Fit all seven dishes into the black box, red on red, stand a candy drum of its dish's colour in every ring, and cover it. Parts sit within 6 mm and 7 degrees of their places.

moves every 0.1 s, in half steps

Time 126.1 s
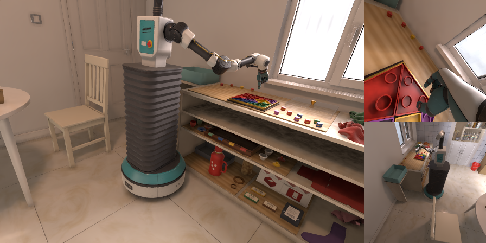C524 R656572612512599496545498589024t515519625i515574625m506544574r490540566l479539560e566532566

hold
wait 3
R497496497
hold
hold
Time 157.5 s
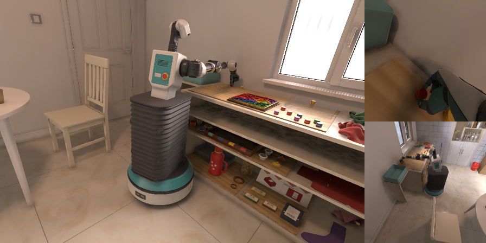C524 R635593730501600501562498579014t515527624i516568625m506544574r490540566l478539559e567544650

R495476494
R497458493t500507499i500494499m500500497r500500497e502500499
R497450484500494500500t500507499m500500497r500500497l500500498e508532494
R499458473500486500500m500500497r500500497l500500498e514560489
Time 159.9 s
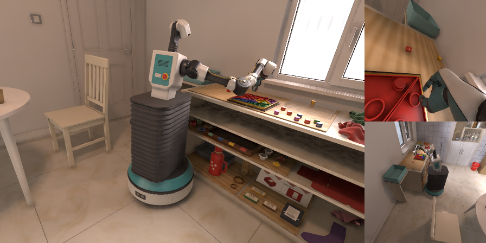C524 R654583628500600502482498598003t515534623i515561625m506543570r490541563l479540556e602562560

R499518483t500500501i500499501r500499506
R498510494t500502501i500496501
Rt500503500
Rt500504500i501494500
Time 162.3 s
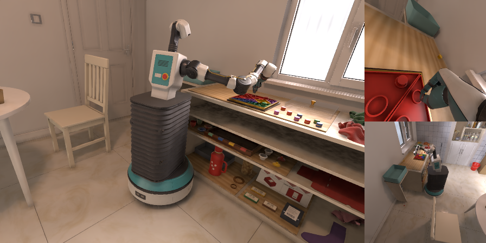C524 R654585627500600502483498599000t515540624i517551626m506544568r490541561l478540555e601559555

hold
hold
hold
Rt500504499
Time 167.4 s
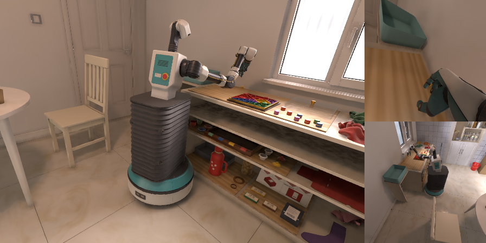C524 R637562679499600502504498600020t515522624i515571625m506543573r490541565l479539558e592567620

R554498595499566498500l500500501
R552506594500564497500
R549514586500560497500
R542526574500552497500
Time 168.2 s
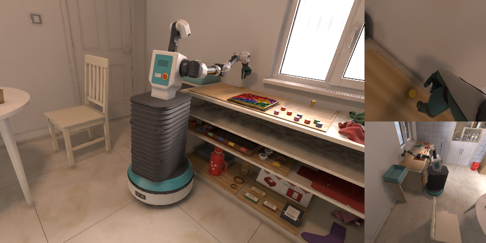C524 R654574708500600501565499576024t515520624i515574625m506543574r490541566l479539559e579548640

R507572518502514499500
R503560507
R500542503500504497500
R496518498
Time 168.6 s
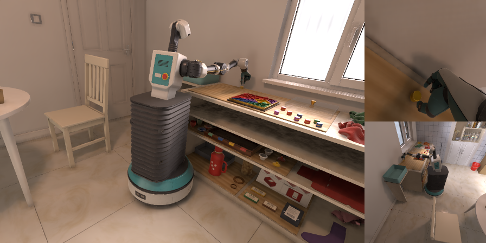C524 R656585711500600501569499572024t515520624i515574625m506543574r490541566l479539559e578547642

R492508496
R493500495
hold
hold
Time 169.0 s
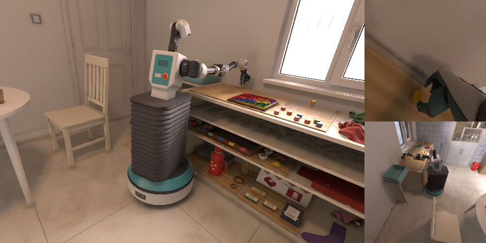C524 R655587711501600501570498571024t515520624i515574625m506543574r490541566l479539559e577550642

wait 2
R495498497
R495506497
R493516498
R493522498
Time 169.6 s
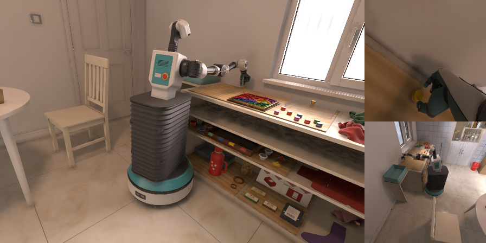C524 R656589711501600501570498571024t515520624i515574625m506543574r490541566l479539559e577550641

R495522497
R495516497
R495508497
R495500497
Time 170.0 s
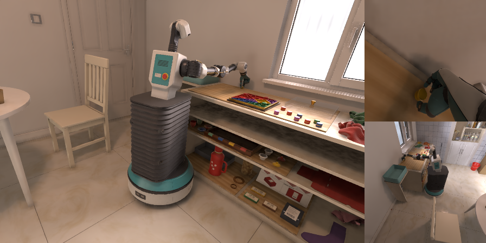C524 R656593711501600501570499571024t515520624i515574625m506543574r490541566l479539559e577552641

hold
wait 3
Rt500505500i500496500
hold
Rt500505500i500496500
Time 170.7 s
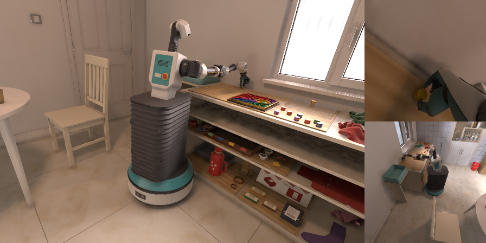C524 R656593711501600501570498571021t515522624i515572625m506543574r490541566l479539559e577552641

Rt500504500i500496500
Rt500503500
Rt500503500i500496500
Rt500502500i500498500
Rt500506499i500494499m500500497r500500498l500500498
R493486495r500500497l501500497
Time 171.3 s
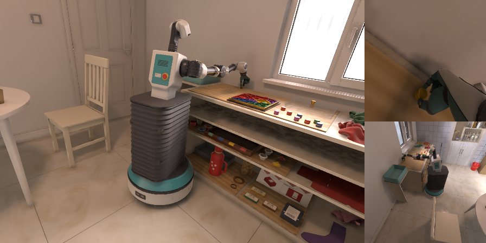C524 R656593711501600501570498571015t515526624i515569626m506543574r490541566l479539559e577552641

R493468495t500508498i501492498m500500497r500500497
R494442489m500500497r500500497l501501497
R495420478502498499500m500500497r500500497
R497420461500496500500m500500497r500500497l500500498
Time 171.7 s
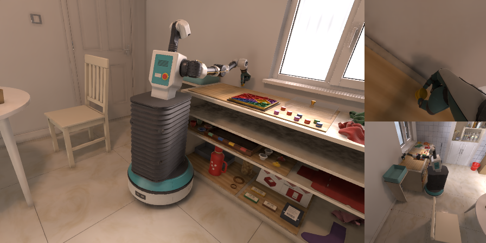C524 R656584710502600501570498572013t515527624i515567625m507544569r490541561l479540555e578551641

R499434442501492502500m500500497r500500497l500500498
R502446426501490502500
R503462408500488500500m500500497r500501498l500501499
R505472391500486500500
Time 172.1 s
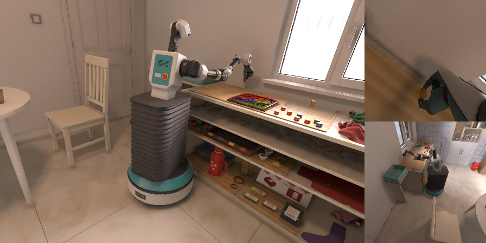C524 R656574697502600502565497576013t515527624i515568625m507544566r490541558l479540553e583560635

R505484378498486501500
R507490374498484501500
R507494374498484501500
R508496373501484502500
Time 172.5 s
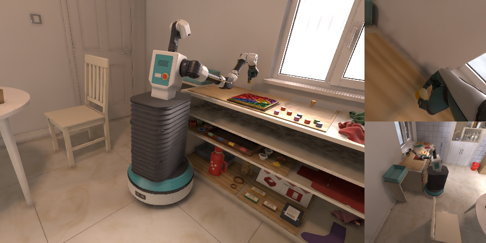C524 R658572674502600502557498582013t515527624i515568625m507544565r490541558l479541553e592571617

R508498373501484502500
R507498371501484502500
R505496385498486501500
R503496402498488501500
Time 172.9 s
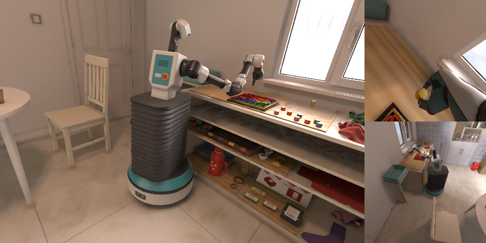C524 R660572650502600502549498587013t515527624i515567625m507544565r490541558l479541553e600574588

R503496431501492502500
R502496452501494502500
R500496472
R497496484
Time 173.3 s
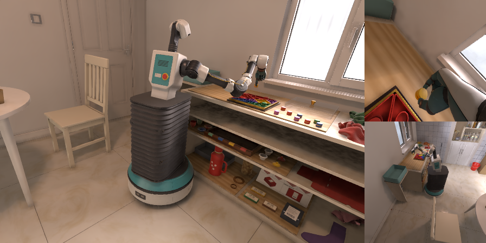C524 R661572640501600502544498590013t515527624i515567625m507544565r490541558l479541553e602569571

hold
hold
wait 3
R499498498
Re496494501
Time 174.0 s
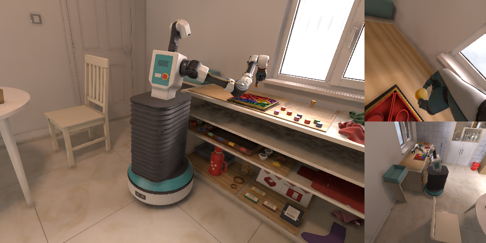C524 R661572639501600502545498590013t515527624i515567625m507544565r490541558l479541553e602568570

hold
R496496498e492486496
Rt502507499m500501500r499501499l500501499e490488498
Re490482498
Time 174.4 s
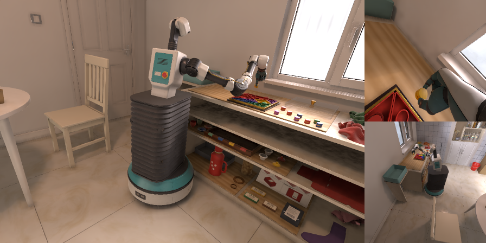C524 R661572639501600502544498590013t515527624i515567625m507544565r490542558l479541552e601566569

Re489484499
Re489482499
Re489478499
Re486478498
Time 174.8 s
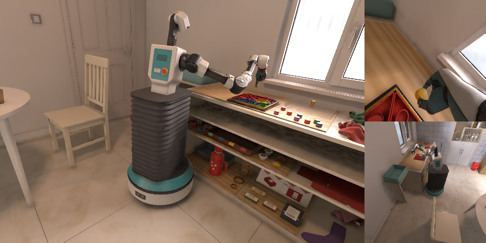C524 R661572639501600502545498590014t516527625i515567625m507545565r490542557l478542552e599562568

Re486478501
Re484478503
Re484476503
Rt500508498e484474503
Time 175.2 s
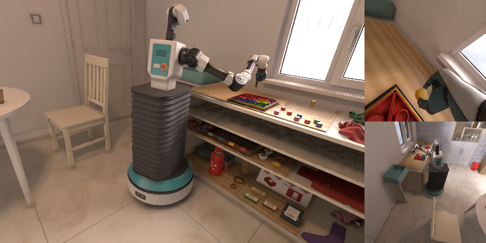C524 R661572639501600502545498590014t516527625i515567625m507545565r490542557l478542552e596557567

Re483474504
Re484474505
Re484474505
Re485474507
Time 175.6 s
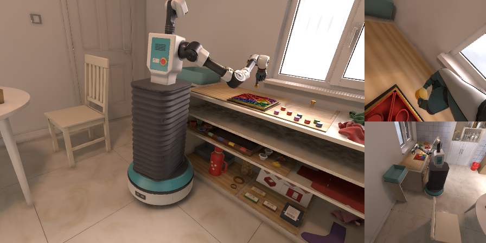C524 R661572639501600502545498590014t516527624i515567625m507545565r490542557l478542552e593552568

Re485472507
Re485470507
Re485470507
Re485470507
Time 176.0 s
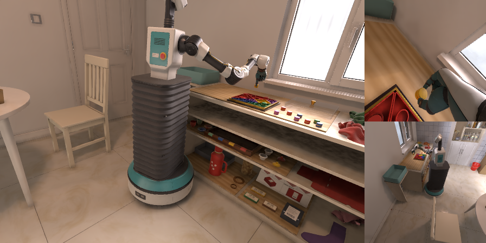C524 R661572639501600502544498590014t516527624i515568625m507545565r490542557l478542552e590547569

Re486468508
Re486466508
Re486466508
Re488466510
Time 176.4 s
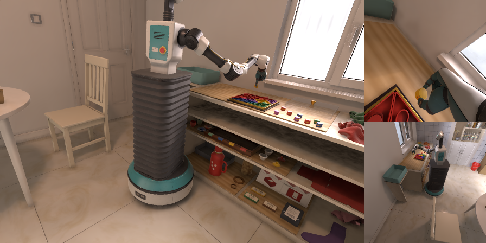C524 R661572639501600502545498590014t516527624i515568625m507545565r490542557l478542552e587541570

Re488464510
Re489462512
R496494498e489460512
Re489464512
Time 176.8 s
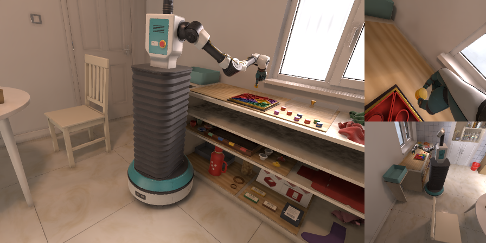C524 R661572639501600502545498590014t516527624i515568625m507545565r490542557l478542552e584534572

Re493468511
Re495476509
Re496480508
Re498482507
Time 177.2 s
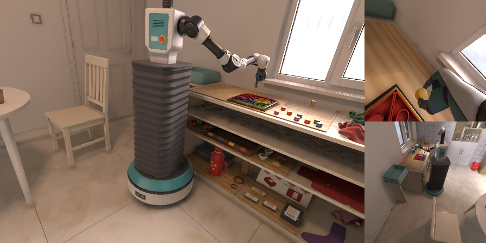C524 R660572639501600502544498590014t516527624i515568625m507545565r490542557l478542552e583529573

R497492500
Re499486506
hold
hold
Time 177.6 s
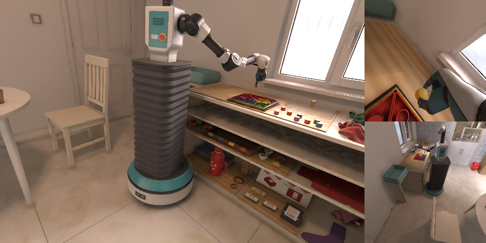C524 R661572639501600502545498590014t516527624i515568625m507545565r490542557l478542552e582527574

hold
hold
hold
R496492483500498500500
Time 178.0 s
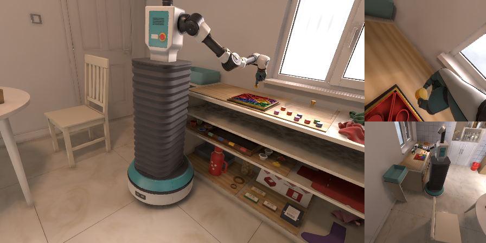C524 R661572639501600502545498590014t516527624i515568625m507545565r490542557l478542552e582527574

R494494461
R495494433500496500500t499507498
R495496411500496500500
R494494397500494500500
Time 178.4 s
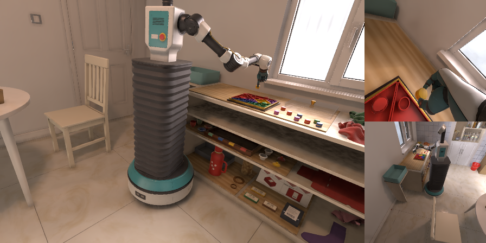C524 R660572630501600502543498590014t515527624i515567625m507545565r490542557l478542552e584525561

R491494387500492500500
R492494381500492500500
R493498383500492500500
R491510387500494500500
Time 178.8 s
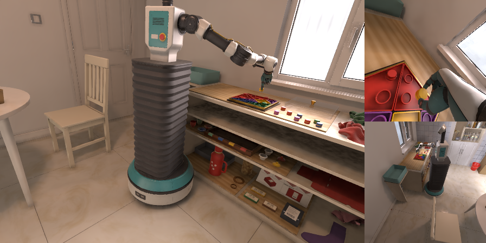C524 R659572608501600502538498592014t514527624i515567625m507545565r490542557l478542552e586511536

R492526394500494500500
R492542419
R494548448500498503500t502508499
R494544477500498503500
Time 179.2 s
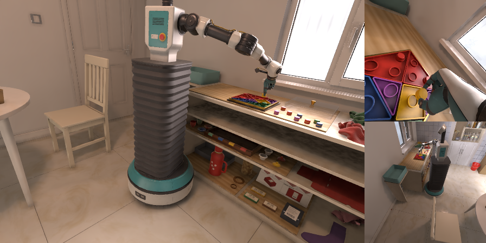C524 R659579590502600502535498594014t514527624i515567625m507545565r490542557l478542552e587500529

R495532491
R494518499
R496506501
R496498501
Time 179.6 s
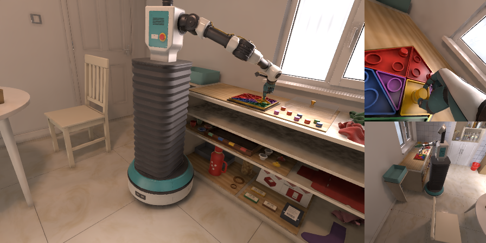C524 R658585588500600502534498594014t515527625i515567625m507545565r490542557l478542552e586506530

hold
hold
hold
hold
hold
R497494503
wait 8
R496500498
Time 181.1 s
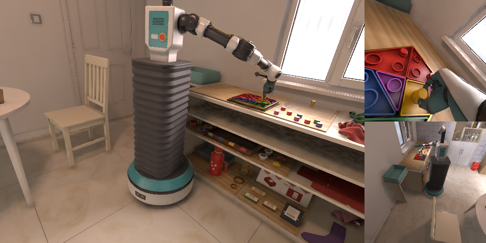C524 R658585588500600502534498594014t515527625i515567625m507545565r490542557l478542552e585506531

R497504497
R496510498
R497510500
R496510501
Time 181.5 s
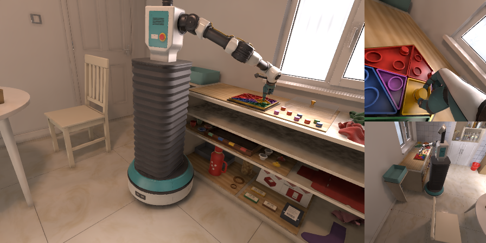C524 R658587588500600502534498594014t515527625i515567625m507545565r490542557l478542552e585509531

R496508501
R496504501
R497500500
R497498500
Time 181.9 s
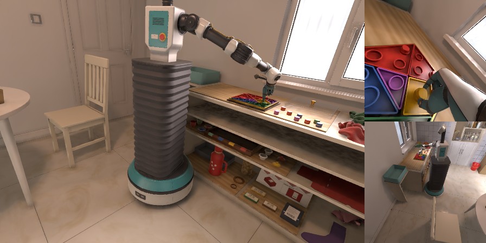C524 R658589588500600502534498594014t515527625i515567625m507545565r490542557l478542552e584511532

hold
hold
Rt500506498i500495499
R497494500t500502500i500498500
R497492500t500499500i500501500
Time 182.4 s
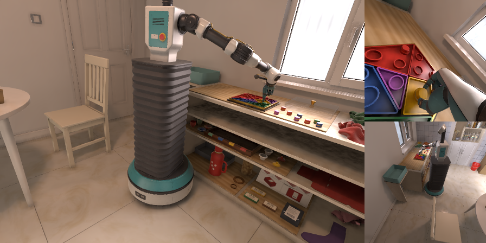C524 R658589588500600502534498594014t515527624i515568625m507545565r490542557l478542552e584511532

R497490500t500497500i500503500
R496480501t500495500i500505500
R494468502t500493500i500506500m500499504r500499504l500500502
R484446513499492498500i500503500m500500506l501498505
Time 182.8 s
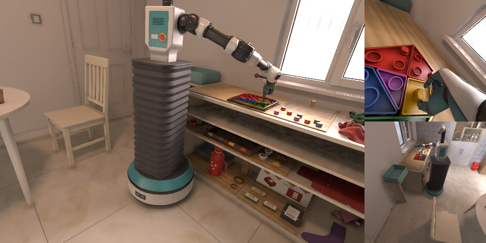C524 R658586588500600502534498594022t515522625i515573625m507544566r490542558l478542552e585507531

R464438526500482500500t500497500m500500506l500499504
R432444550500466500500m500500505r500500502
R403466565500454500500r500500502l500500502
R384482570500444500500m500500502
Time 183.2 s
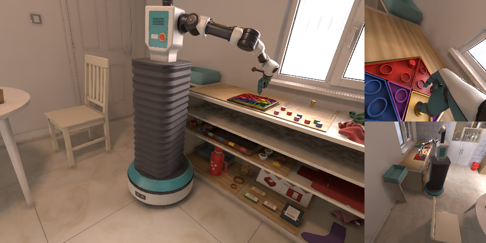C524 R647578596501600502515498599025t515519625i515574625m507544573r490541562l478540557e589491529

R378492565501440502500r500500502
R373494556501438502500r500500502l500500501
R371496547501438502500r500500502
R367496535500438500500
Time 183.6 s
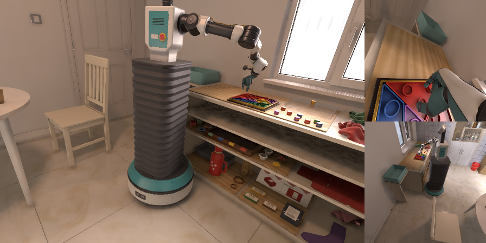C524 R627577606500600502480498598025t515519625i515574625m507544574r490541564l478540558e590489529

R366496525500438500500r500499501l501499501
R363496515500438500500
R364496507501438502500
R364496497500438503500
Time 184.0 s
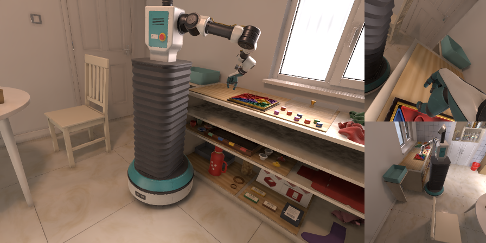C524 R601577611500600502442499582025t515519625i515574625m507544574r490540566l479539559e589490528

R366496490498442501500
R384496483500450500500
R404498482500460500500
R435498486501472502500
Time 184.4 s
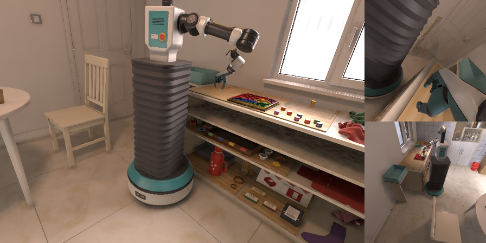C524 R577577609499600501417498555025t515519625i515574625m507544574r490540566l479539559e587494527

R454498491500482503500
R475498494498490501500
R486498498
R494498499500498500500
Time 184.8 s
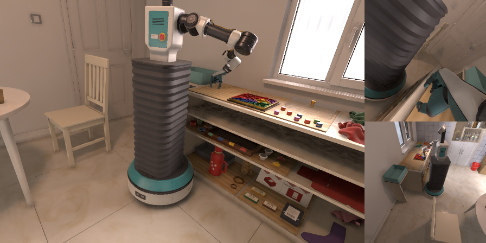C524 R569577607498600501411498545025t515519625i515574625m507544574r490540566l479539559e586497526

hold
hold
hold
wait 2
R501500504
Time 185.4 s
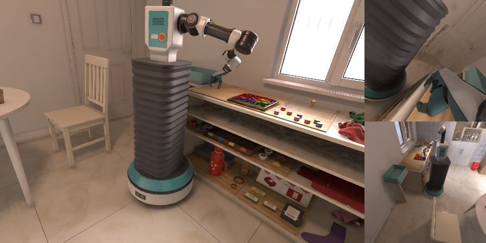C524 R569577606498600501410498544025t515519625i515574625m507544574r490540566l479539559e586496526

hold
hold
hold
hold
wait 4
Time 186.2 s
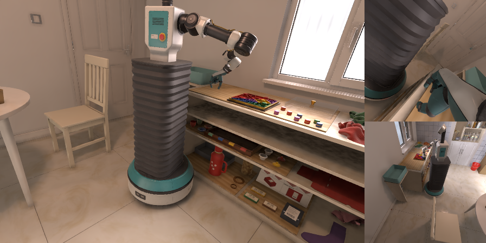C524 R569577607498600501410498545025t515519625i515574625m507544574r490540566l479539559e586498525

R502480506
R511460514497502500500e522448518
R531444532496506501500
R547442549497510503500
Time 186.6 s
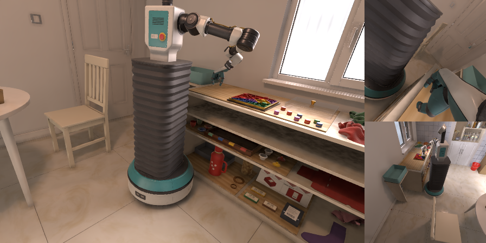C524 R573570610498600500412498547025t515519625i515574625m507544574r490540566l479539559e588493528

R559450563495512504500
R562462568494514502500
R563470575493516503500
R570474587491520505500
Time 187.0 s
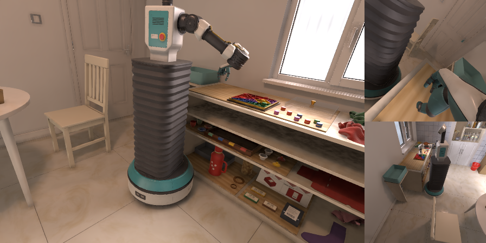C524 R584563621496600497416498554025t515519625i515574625m507544574r490540566l479539559e582519538

R571478604489524506500
R563484616486528508500
R545488626486532511500
R513494628486536511500
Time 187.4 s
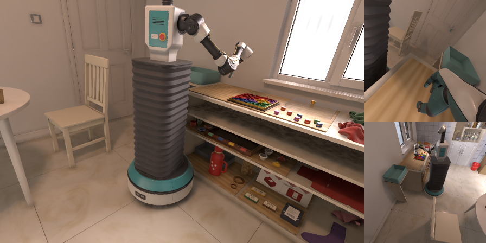C524 R596560642488599491427497568025t515519625i515574625m507544574r490540566l479539559e576534572

R479498624486540511500
R438498609487540513500
R409498588490538513500
R389498566493534511500
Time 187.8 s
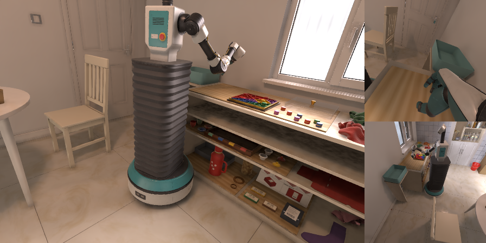C524 R585560665474596487449498586025t515519625i515574625m507544574r490540566l479539559e566537592

R379500551493530511500
R370500540495526509500
R376498531496522511500
R389496522496516508500
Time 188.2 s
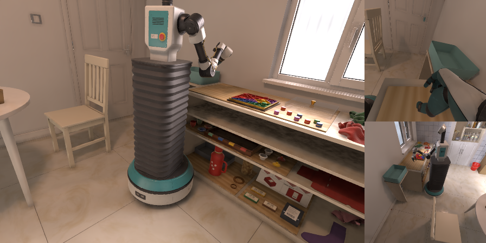C524 R560560673465593489464498593025t515519625i515574625m507544574r490540566l479539559e549547597

R413496513498512507500
R439498508500508503500
R461500503500506503500
R477498500
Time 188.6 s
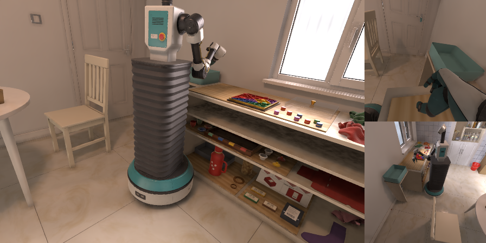C524 R550560675463592490469498595025t515519625i515574625m507544574r490540566l479539559e536550599

R487498500
hold
R496496501
hold
